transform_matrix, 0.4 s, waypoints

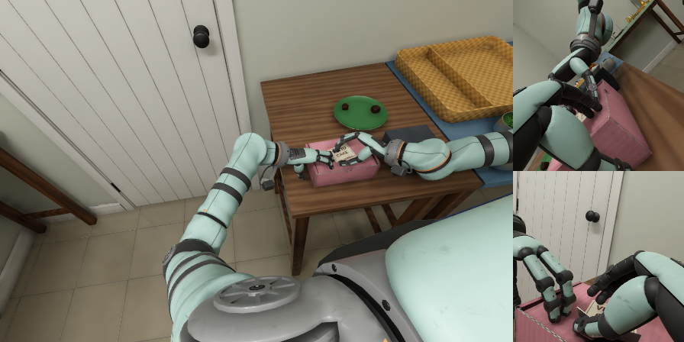R 413 -72 83, 28 70 -66, 91 3 41, 26, tips 12 16 105, 18 54 106, 3 55 105. L 404 -3 53, -7 -44 -89, 14 88 -45, 67, tips 12 0 104, 18 -78 105, 3 -80 105. Base. Camera 50 226 614, 59 -11 -80, -30 -95 -9
right matrix: -0.302 0.912 0.276 0.413 0.718 0.028 0.696 -0.072 0.627 0.408 -0.663 0.083; gripper: 0.026; thumb: 0.012 0.016 0.105; index: 0.018 0.054 0.106; middle: 0.003 0.055 0.105
left matrix: -0.987 0.143 -0.069 0.404 0.159 0.883 -0.441 -0.003 -0.002 -0.447 -0.895 0.053; gripper: 0.067; thumb: 0.012 0.000 0.104; index: 0.018 -0.078 0.105; middle: 0.003 -0.080 0.105
base: 0.000 0.000 0.000

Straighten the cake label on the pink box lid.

right matrix: -0.286 0.936 0.204 0.413 0.649 0.032 0.760 -0.082 0.705 0.350 -0.616 0.079; gripper: 0.020; thumb: 0.002 0.023 0.103; index: 0.018 0.054 0.105; middle: 0.003 0.054 0.105
left matrix: -0.987 0.146 -0.070 0.404 0.162 0.896 -0.413 -0.001 0.003 -0.418 -0.908 0.045; gripper: 0.052; middle: 0.004 -0.063 0.104
base: 0.000 -0.001 0.000
